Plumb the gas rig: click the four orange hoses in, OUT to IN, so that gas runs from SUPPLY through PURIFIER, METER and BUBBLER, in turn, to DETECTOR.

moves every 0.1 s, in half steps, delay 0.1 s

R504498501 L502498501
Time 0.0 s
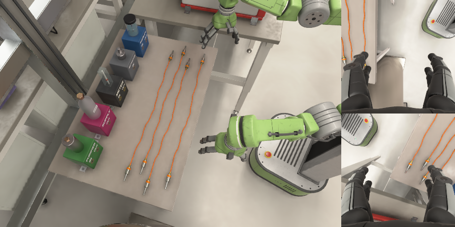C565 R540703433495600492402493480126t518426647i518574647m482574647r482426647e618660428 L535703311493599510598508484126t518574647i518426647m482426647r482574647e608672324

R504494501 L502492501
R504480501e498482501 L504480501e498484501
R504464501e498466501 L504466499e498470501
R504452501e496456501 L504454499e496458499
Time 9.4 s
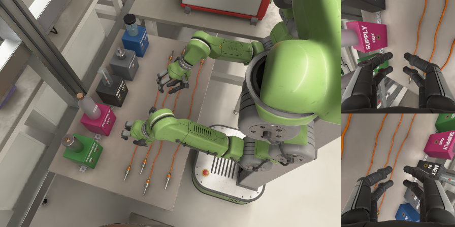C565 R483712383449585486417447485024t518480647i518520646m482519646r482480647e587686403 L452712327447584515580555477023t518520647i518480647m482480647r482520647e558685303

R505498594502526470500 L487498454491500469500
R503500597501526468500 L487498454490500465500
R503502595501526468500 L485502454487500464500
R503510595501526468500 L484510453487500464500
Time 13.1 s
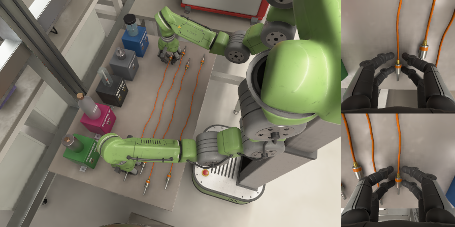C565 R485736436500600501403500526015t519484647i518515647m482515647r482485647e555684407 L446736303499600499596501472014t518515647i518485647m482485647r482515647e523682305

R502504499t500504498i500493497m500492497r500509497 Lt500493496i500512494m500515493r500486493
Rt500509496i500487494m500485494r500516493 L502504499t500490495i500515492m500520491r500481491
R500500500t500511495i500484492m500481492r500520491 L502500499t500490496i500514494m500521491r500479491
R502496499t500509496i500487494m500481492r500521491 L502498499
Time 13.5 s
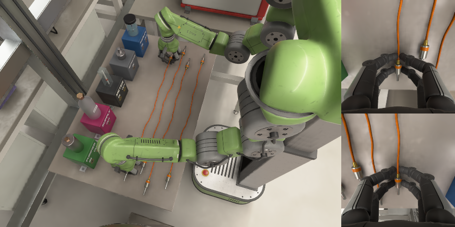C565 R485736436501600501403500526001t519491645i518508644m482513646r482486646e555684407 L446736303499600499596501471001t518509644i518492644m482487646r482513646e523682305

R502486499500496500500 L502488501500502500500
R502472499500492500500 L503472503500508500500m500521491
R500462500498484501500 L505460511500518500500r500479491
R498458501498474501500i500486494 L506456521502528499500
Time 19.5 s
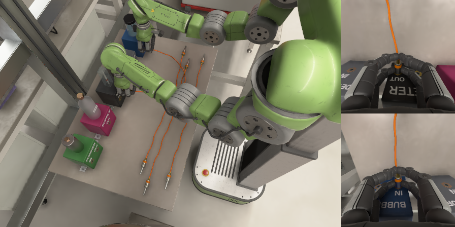C565 R459726445499600500472500404000t519494643i518503642m482512645r482488646e530668417 L442726386500600505472505404000t518507644i518495643m482488646r482512646e501665338

R487498504 L484498503
R492498502 L492498500
R498498499 L498498499i500541465
R501498498 L499498498
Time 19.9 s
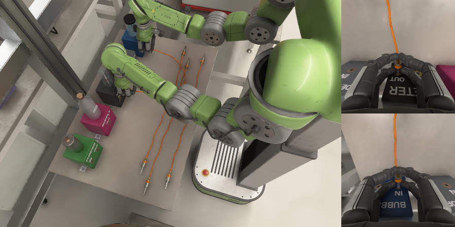C565 R459726445498600500472500404000t519494643i518503642m482512645r482488646e531669416 L442726386500600506472505404000t518507644i518495643m482488646r482512646e502666337

R501498498 L501498496
R501498498
hold
hold
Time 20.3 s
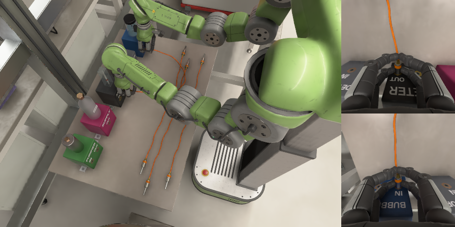C565 R459726444498600500472500404000t519494643i518503642m482512645r482488646e532670416 L442726386500600506472505404000t518507644i518495643m482488646r482512646e504667336

R499498498t500527482i500465472m500455466r500546465 L499498498t500472480i500537470m500547463r500454464
R498498499t500511493i500483490m500473485r500528484 L498498499t500487492i500519488m500529483r500472484
R499498498t500492501i500509502m500499498r500501498 L499498498t500507501i500493501m500501498r500499498
R501498498t500485503i500519504m500510501r500491500 Lt500514502i500483503m500491500r500510500
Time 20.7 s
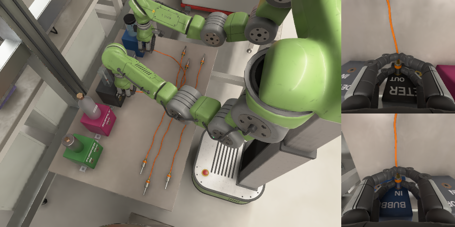C565 R459726444498600500472500404000t519493643i518503642m482512646r482487646e532669416 L442726386500600506472505404000t518509645i518495643m482487646r482513646e504667336

R502494499t500483504i500522505m500511501r500490501 L501494498t500515502i500480504m500490500r500511500
R504488499t500482504i500514503m500510502r500491501 L505488496t500510501i500484503m500490500r500510501
R512480497t500491502i500504501m500504501r500496501 L513480494t500503501i500495502m500496501r500503501
R517472495t499500500m500500501r500499500 L517472493t500499500i500500501m500500501
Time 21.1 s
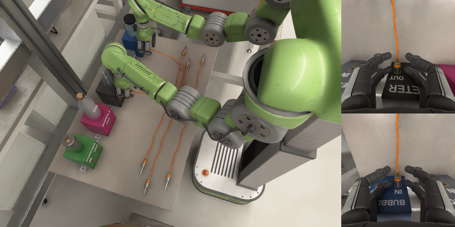C565 R459724444498600500473500404032t519475647i518523647m482523647r482477647e532669416 L442724386499600506472505404031t518523646i518476646m482477646r482523646e504667336

R523470493500506500500t500504500m500499500r500501500 L520470490500496500500i500502500m500502500
R525474493500514500500r500502500 L523474487500488500500
R527484492500524500500 L522484477499476498500
R529492494499532498500 L522494467499466498500
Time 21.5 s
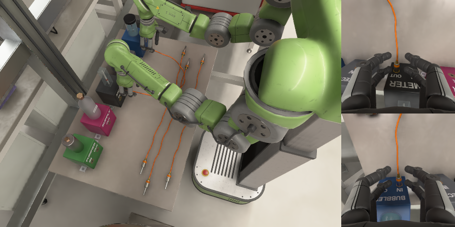C565 R464719443497600501465500406029t519478647i518522647m482522647r482478647e536669415 L446719384499600506478506403028t518522646i518477647m482478647r482522647e507667334

R532498495499536498500 L519498453499462498500
R534500496499538498500t500502500i500498500m500498500r500502500 L517500439498462499500t500498500i500502500m500502500r500498500
R537500498500540500500t500505498i500494498m500494498r500506498 L516500427498462499500t500496499i500508498m500507498r500492498
R539500497500540500500t500501500i500498500m500498500r500501500 L516500420499462498500t500499500i500502500m500502500r500498500
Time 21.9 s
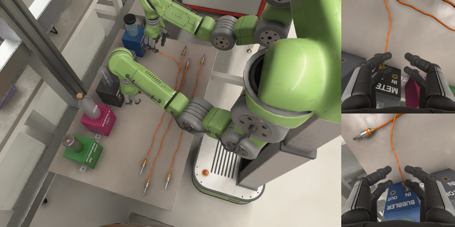C565 R471719443498600501441500420026t519479647i518521647m482521647r482479647e541671413 L450718372498600505507505400026t518521646i518479647m482479646r482521647e513671328

R541500496499538498500 L518502420499462498500t500495499i500508498m500508498r500492498
R541502498499538498500 L518506420498462499500t500501501i500498501m500498501r500502501
R539506499498538501500 L516508418497462497500
R539510499498538501500 L516510418497462497500i500496501e530504468
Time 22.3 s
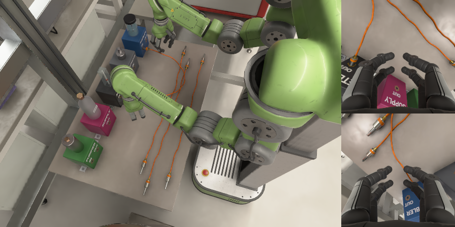C565 R480719442498600501419499441024t519480647i518520647m482520647r482480647e548674411 L454719355498600504536505407019t518518646i518483646m482483646r482517646e521675318

R539512499499538498500 L516512420498462499500
R541514498499538498500 L516514420498462499500
R541516498500538500500 L518516420498462499500
R539514499500538500500 L518514418498462499500
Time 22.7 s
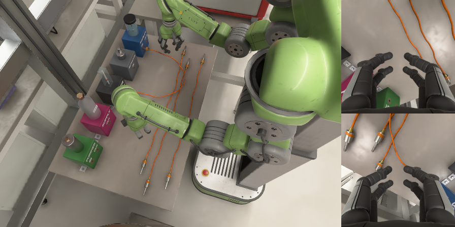C565 R488722442499600501406499467025t519480647i518520647m482520647r482480647e555677409 L457722337498600503561503421024t518520647i518480647m482481646r482519647e528677311

R541516498499538498500 L516516418498462499500
R539516499499538498500 L515516423498462499500
R535514500500538500500 L515514429498462499500
R531512499500538500500 L513512438498462499500
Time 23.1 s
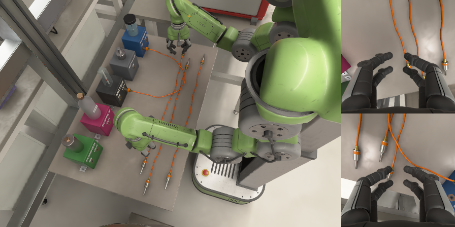C565 R497726442499600501400499496025t519480647i518520647m482520647r482480647e562680406 L460726319499600502582502442024t518520647i518480647m482481646r482520647e535679307

R525510499499538498500 L511510451498462499500
R518508499499536498500 L509508466498464499500
R513506500500526500500 L505506480498472499500
R506504500500516500500 L504504491499484498500
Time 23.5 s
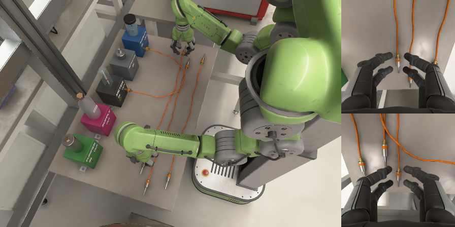C565 R501728442500600500403500523025t519480647i518520647m482520647r482480647e566682404 L462728310500600500594500467024t518520647i518480647m482480646r482520647e538681306

R502502499500508500500 L501500498500494500500
L502500499
R502498499
hold
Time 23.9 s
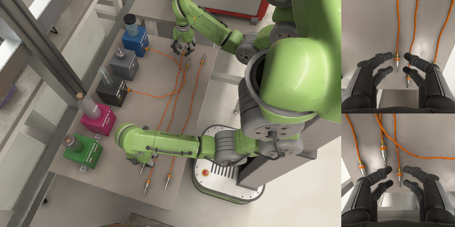C565 R502728442500600500404500528025t519480647i518520647m482520647r482480647e566683404 L462728309500600500596500471024t518520647i518480647m482480646r482520647e538681306

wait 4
L502498501
hold
hold
hold
R500508500500498500500 L499508502498498501500
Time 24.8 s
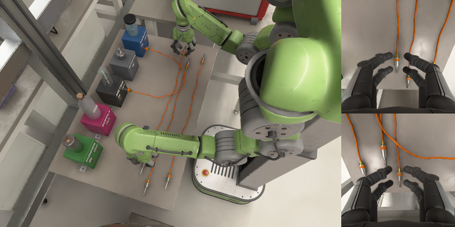C565 R502728442500600500404500528025t519480647i518520647m482520647r482480647e566682404 L462728309500600500596500471024t518520647i518480647m482480646r482520647e538681306

R497518503500494500500 L497518505
R497524503 L499526504
R499528502502498499500 L499528502
R502528499502498499500 L501526502
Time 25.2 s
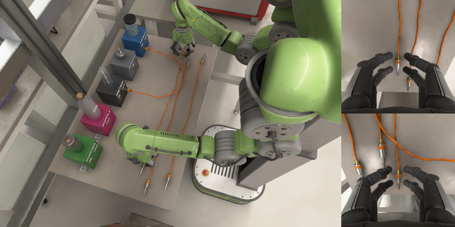C565 R501732443500600500403500526025t519480647i518520647m482520647r482480647e566683404 L462732310500600499596500472024t518520647i518480647m482480646r482520647e538682306

R501520498t500504500i500497500m500497500r500503500 L502520499t500497500i500503500m500502500r500497500
R502512499t500506500i500495500m500495500r500505500 L504514499t500494500i500505500m500505500r500495500
R502506499t500506500i500495500m500494500r500505500 L502506499i500505500r500495500
R502506499t500506500i500495500m500494500r500505500 L502508499t500494500i500505500m500505500r500495500
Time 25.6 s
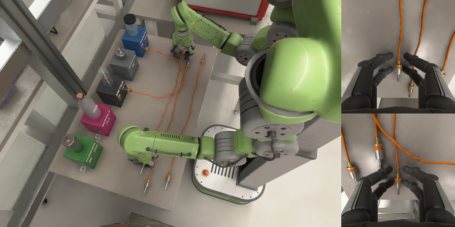C565 R501736443501600501403500525020t519482647i518518647m482518647r482482647e566685404 L462736310500600499596500472020t518518647i518482647m482482646r482517647e538684306

R500508500t500506500i500495500m500495500r500505500 L500508500498500501500t500494500i500505500m500505500r500495500
Rt500506497i500494497m500493497r500507497 Lt500496498i500505498m500505498r500495498
R498506501t500510495i500488494m500486493r500514493 Lt500491496i500511495m500512495r500488495
Rt500512494i500484492m500480490r500520490 L498506501t500487494i500516492m500519491r500481491
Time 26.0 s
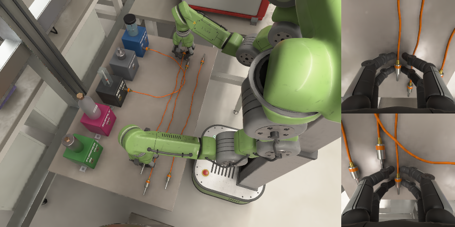C565 R501736442500600501403500525009t519487647i518511646m482514647r482486647e566685404 L462736310500600499596500472010t518514647i518488646m482485647r482514647e538684306

R500502500t500510496i500487494m500480491r500520491 L500502500t500489495i500515493m500519491r500479491
R502498499 L500500500
R502494499t500508497 L502496499
R499480498499496502500 L502482499500506500500
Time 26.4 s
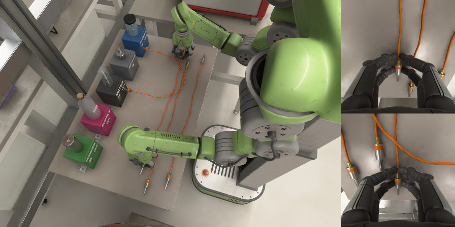C565 R501736443501600501403500525000t519492644i518507643m482513646r482486646e566685404 L462736310500600498596500472000t518509644i518493644m482487646r482514646e538684306

R498466494499490502500i500487494 L500466500500514500500m500519492
R494456485499478502500 L496456499502524499500
R484450473499468502500m500480491 L491450498502532499500
R473450456499464502500t500508496r500520491 L484450501500538500500
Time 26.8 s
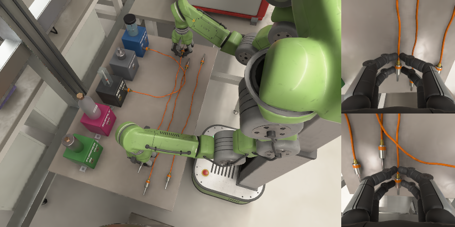C565 R500730441499600500401499516000t519492644i518507644m482513646r482486646e566683404 L461730310500600499593500462000t518509644i518493644m482487646r482513646e537682306

R461454445497462503500 L478452502500538500500
R454462434497462503500 L474460503500538500500
R450472427497462503500 L471472502500538500500
R447484424497462505500 L470484503500538500500
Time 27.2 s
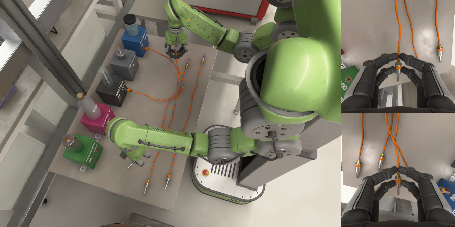C565 R492720430497600499401497488000t519492644i518506644m482513646r482486646e562680404 L456720311500600499578500438000t518509644i518493644m482487646r482513646e531677306

R447494424495462506500 L470492503500538500500
R448498423495462504500 L471498502500538500500
R448498423497462503500 L471500502500538500500
R447498424497462505500 L472498504500538500500
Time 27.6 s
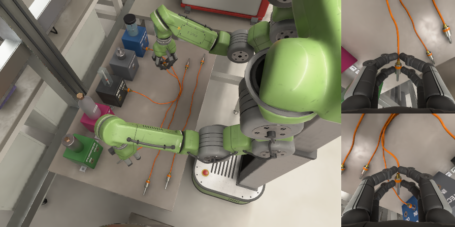C565 R479718413496600495409494460000t519492644i518506644m482513646r482486646e555679403 L449718311500600499556499417000t518509644i518493644m482487646r482513646e524674307

R447500424495462506500 L472498504501538502500
R447498424495462506500 L470498503501538502500
R447498426495462506500 L470498503500538500500
R447498426495462506500 L471498502500538500500
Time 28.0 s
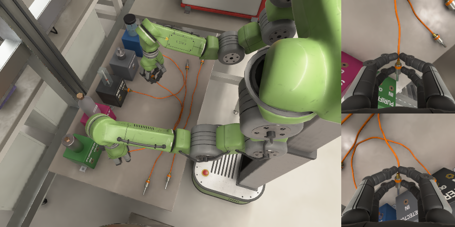C565 R467718395495600492425491435000t519492644i518506644m482513646r482486646e544677400 L442718312500600499530500405000t518509644i518493644m482487646r482513646e518672307

R450500427497462505500 L472500504502538499500
R453502432497462505500 L474502503502538499500
R458506441495462506500 L478506502501538502500
R469516457495464506500 L486514502501538502500
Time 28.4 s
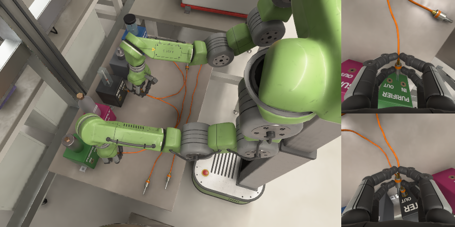C565 R456719379495599489447488416000t519492644i518506644m482513646r482486646e533674395 L435719313501600500501500400000t518509644i518493644m482487646r482513646e511670308

R479522471497466505500 L490520503500536500500
R489524484497474505500 L494522502501526502500
R496522495497486503500 L501520502501516502500
R501514502499494502500 L502512501498508501500
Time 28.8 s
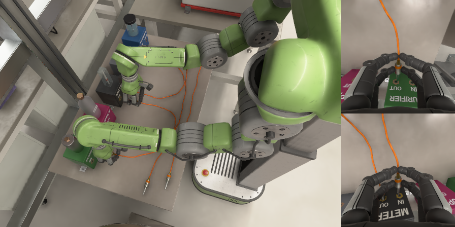C565 R450723371496599486470485406000t519492644i518506644m482513646r482486646e528672393 L432723313500600501475501403000t518509644i518493644m482487646r482513646e509670308

R503506503 L502504501
L502500501501500502500
hold
hold
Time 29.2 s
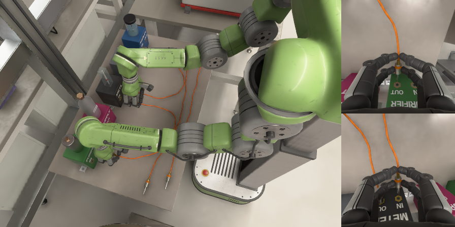C565 R450725371496599485472484405000t519492644i518506644m482513646r482486646e528673393 L432725313500600500472500404000t518509644i518493644m482487646r482513646e509671308

hold
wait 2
R503498503
hold
L505498503
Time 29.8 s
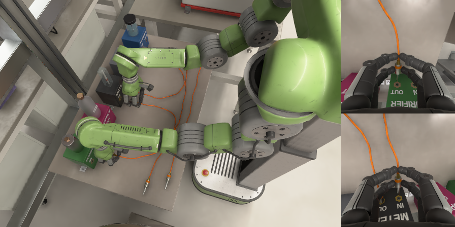C565 R450725372496599485472484405000t519492644i518506644m482513646r482486646e528673393 L432725313500600500472500404000t518509644i518493644m482487646r482513646e509671308

hold
L502498501
hold
R500500500 L501498502
R496500501 L497498505500496500500
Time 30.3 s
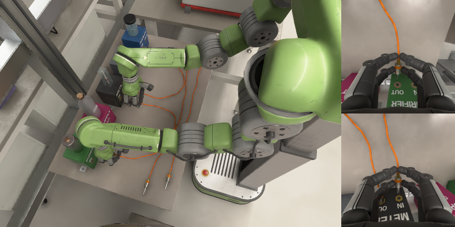C565 R450725372496599485472484405000t519492644i518506644m482513646r482486646e528673393 L432725313500600500472500404000t518509644i518493644m482487646r482513646e509671308

R494500502 L495500506501496502500
R493500504 L491500505501498502500
R491498505 L491498505
R491498505 L491498505
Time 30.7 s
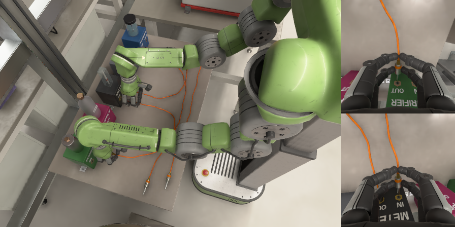C565 R448726372496599485472484405000t519492644i518506644m482513646r482486646e527672393 L430726314499600501474500404000t518509644i518493644m482487646r482513646e508671308

R491498505 L491498505
R491496505 L493498504
R492498502 L495498504
R496500501 L495496504
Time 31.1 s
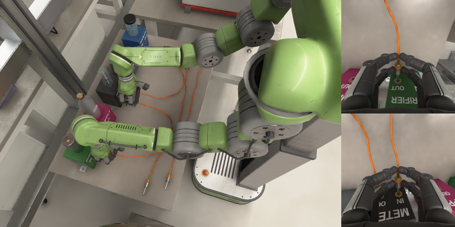C565 R445726373496599485472484405000t519492644i518506644m482513646r482487646e524671393 L428726315499600501474500403000t518509645i518493644m482487646r482514646e506670308

R499498502 L497498503r500479491
hold
hold
hold
R499498502 L499498502
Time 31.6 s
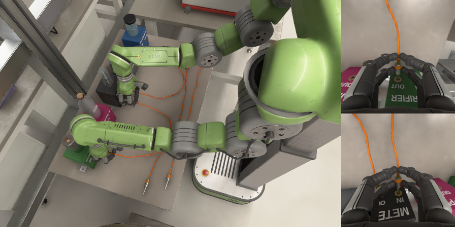C565 R444726373496599485472484405000t519492644i518506644m482513646r482487646e524671393 L427726315499600501474500403000t518509645i518493644m482487646r482514646e505670309

R493500504t500517490i500475485m500467481r500533482 L493500504t500482490i500525485m500531482r500467481
R487500506t500528480i500462469m500454465r500546465e492498500 L489500505t500470481i500539470m500545466r500453465e484484503
R483498507t500531478i500459465m500451460r500549461 L483498507t500468477i500542465m500548461r500450459
R479498508 L479496508m500548461r500450459
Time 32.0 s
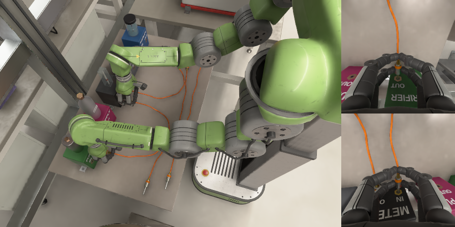C565 R443726373496599485472484405000t519493644i518504643m482512645r482488645e522670393 L426726315499600501474500403000t518506644i518496643m482488645r482513646e503668309

R474500510 L473498508t500470478
R472500510 L473500508
R472498512 L472496510m500548461
R466498512 L464498511
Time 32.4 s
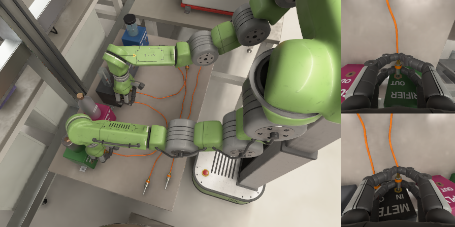C565 R441726374496599485472484405000t519494643i518504643m482512645r482488645e519668393 L424726316500600501474501403000t518506644i518496643m482488645r482512646e500666309

R458500514 L458498512
R456500515 L460500514
R466500512t499530478m500451460 L470500511
R481498508 L481498508
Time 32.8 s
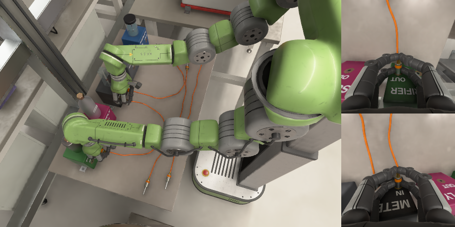C565 R438726375497599485472484405000t519494644i518504642m482512645r482488645e515666394 L421726317500600501474501403000t519506644i518496643m482488645r482513646e496665310

R487498506 L487496504
R495498504 L495496504
R501496502 L501496502
R502496501 L502496501
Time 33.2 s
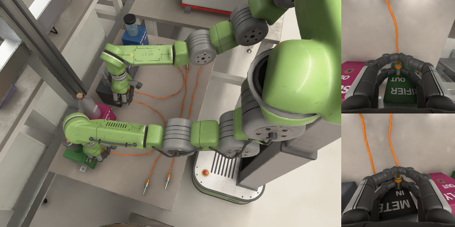C565 R438726375496599485472484405000t519494643i518504642m482512645r482488645e517667394 L421726317499600501474500403000t519506644i518496643m482488645r482513646e498666310

R505496503 L503496503
L503496503
hold
Ri500461467
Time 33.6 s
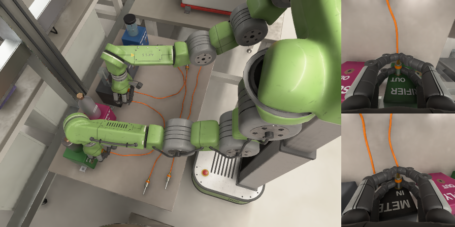C565 R439726375495599485472484405000t519494643i518504642m482512645r482488645e518668394 L421726317499600501474500404000t519506644i518496643m482488645r482513646e499666310

hold
Rt500529479i500462467m500451461r500548462 Li500539467m500548462r500451460
R502498501t500521487i500472480m500461475r500538475 L502496501t500479487i500529479m500538475r500460474
R501498502t500501498i500496497m500486493r500513493 L501496502t500499498i500505497m500513494r500486493
Rt499486503i500516504m500507501r500493501 Lt500514503i500485504m500493501r500507501
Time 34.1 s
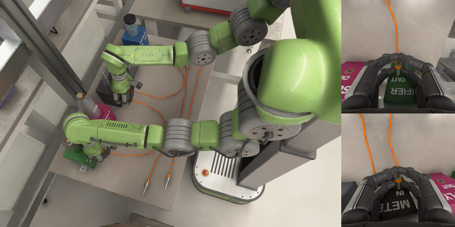C565 R439726375495599485472484405000t519494644i518504642m482512645r482488645e518668394 L421726317499600501474500404000t519506644i518496643m482488645r482513646e499666309

R502498501t499484503i500520504m500510501r500490501 Lt500516503i500480504m500490501r500510501
R502494501t500486503i500521504m500511501r500490501 L504494501t500514503i500478504m500489501r500510500
R506488500t500495501i500510502m500506501r500494501 L506490500t500505501i500489502m500493501r500505500
R513480500i500502501m500501500 L512480499i500498500m500498500r500501500
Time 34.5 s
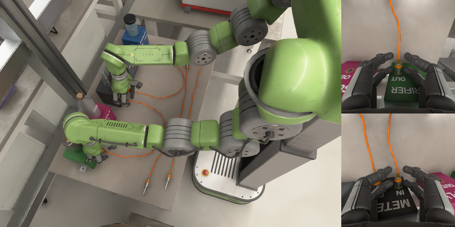C565 R439726375495599485472484405027t518478647i518521646m482521647r482480646e518668394 L422725317499600501474500404026t519522647i518479646m482479646r482521647e499666310

R518472499500502500500t500501500i500498500r500499500 L518470497t500499500i500502500
R523470500500506500500r500501500 L522470496500498500500m500501500r500499500
R528474502499512498500 L525474493500494500500
R534484509501524498500 L528482490500486500500
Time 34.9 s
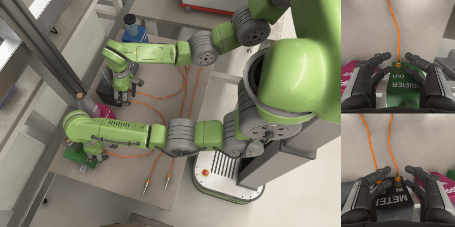C565 R442720374495599485470484406030t518477647i518523647m482522647r482477647e521669394 L424720316499600501474500403029t519522647i518477647m482477646r482522647e502666309

R539494518503534497500 L532492489499476498500
R548498528503538495500 L535498484499468498500
R553498539501538496500t500502500i500498500m500498500r500502500 L536498481500464500500t500498500i500502500m500502500r500498500
R560500547501538496500t500505498i500493498m500493498r500507498 L539498478500462500500t500495498i500506498m500506498r500494498
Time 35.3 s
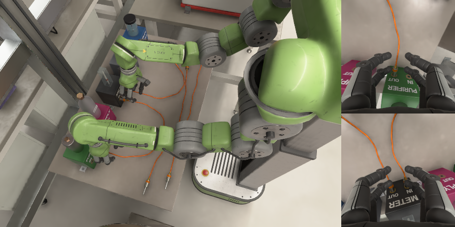C565 R450718378494599488449486415029t518478647i518522647m482522647r482478647e529673395 L431718313499600500491500400028t519522647i518478647m482478647r482522647e508667308

R565502552503538495500t500502500i500498500m500498500r500502500 L543500475499462498500t500498500i500502500m500502500r500498500
R566502554503538495500 L545502474499460498500
R566504554503538495500 L545504474500460500500
R565508552503538495500 L543508475500462500500
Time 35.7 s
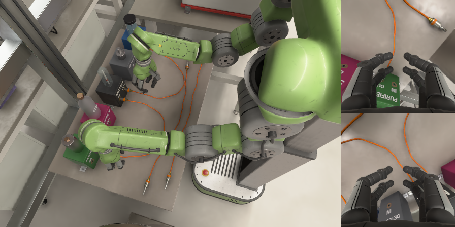C565 R463718389493599491426489433023t518480647i518519646m482519646r482481646e541678399 L440718307499600500521500402023t519519647i518480646m482481646r482519646e516671306

R566510554503538495500 L542510473499462498500
R566512554503538495500 L543510475499462498500
R566514554503538495500 L543512475499462498500
R566518554502538493500 L545514474500462500500
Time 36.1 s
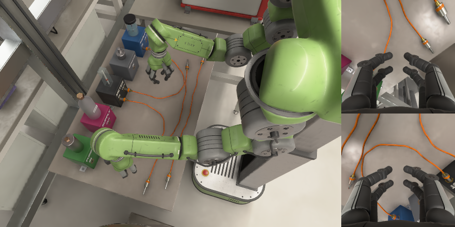C565 R477720401494600494410492458024t518480647i518520647m482520647r482481646e555682401 L449721302499600500549501413024t519520647i518480647m482480647r482520646e525674305

R566518554503536495500 L542516473500464500500
R565516552503536495500 L542516473499464498500
R563516550503538495500 L543516475499462498500
R558516548503538495500 L539514476500462500500
